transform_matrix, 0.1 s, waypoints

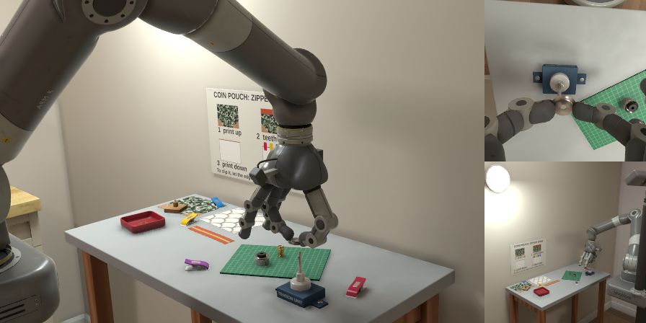R 538 -196 105, 0 4 -100, 0 100 4, 19, tips 0 -24 157, 30 100 174, 0 18 160, -30 100 174. Base. Camera -153 -856 476, 64 73 -23, 74 -67 -6
matrix: -1.000 0.003 0.004 0.538 0.004 0.999 0.036 -0.196 -0.004 0.036 -0.999 0.105; gripper: 0.019; thumb: 0.000 -0.024 0.157; index: 0.030 0.100 0.174; middle: 0.000 0.018 0.160; ring: -0.030 0.100 0.174
base: 0.000 0.000 0.000

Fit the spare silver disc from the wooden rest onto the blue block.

matrix: -1.000 0.004 0.002 0.537 0.004 1.000 0.030 -0.200 -0.002 0.030 -1.000 0.093; gripper: 0.005; thumb: 0.000 -0.022 0.157; index: 0.030 0.100 0.173; middle: 0.000 0.014 0.158
base: 0.001 0.000 0.000
